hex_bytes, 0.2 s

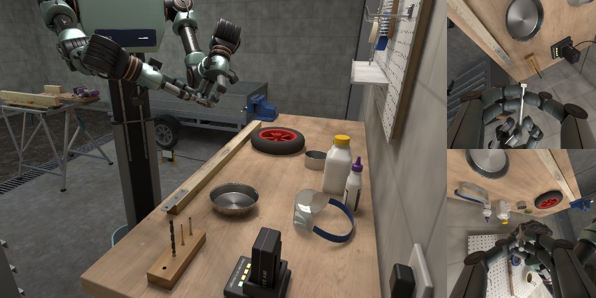R -97 167 791, 77 48 42, -42 -11 90, 10, tips 0 -17 145, 12 12 146, -12 9 146. L -48 204 815, -25 81 -53, 60 -30 -74, 1, tips 0 11 129, 12 -7 130, -12 -7 130. Camera 1390, 0 38 92, 100 0 0

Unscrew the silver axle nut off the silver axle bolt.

7F07F38008117ECCEBD328007FA80180080080080080880D800800800800800800FF5800800800800800800800800800
